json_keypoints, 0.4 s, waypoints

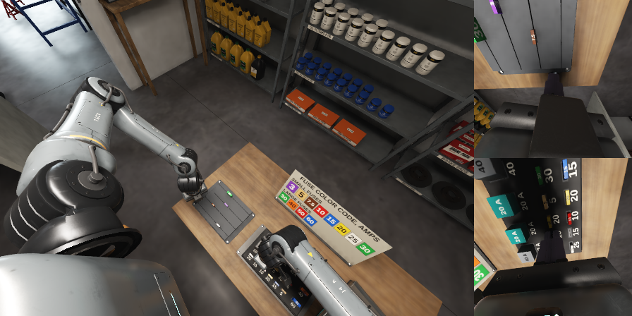R 300 26 63, 0 0 -100, -98 -19 0, 4. L 198 378 50, 1 9 -100, -100 6 0, 0. Base. Camera 196 55 892, 26 40 -88, 84 -55 0
{"right": {"points": [300.5, 26.8, 182.8, 312.1, 28.7, 62.8, 288.8, 24.2, 62.8]}, "left": {"points": [197.3, 367.4, 169.3, 188.2, 378.7, 49.8, 208.1, 377.5, 49.8]}, "base": [0.0, 0.0, 0.000]}

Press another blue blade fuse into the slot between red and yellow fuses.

{"right": {"points": [300.4, 26.9, 181.8, 319.4, 30.3, 61.8, 281.4, 23.0, 61.8]}, "left": {"points": [193.6, 387.9, 168.0, 170.0, 383.6, 47.9, 217.2, 396.6, 48.2]}, "base": [-0.1, -0.1, 0.000]}
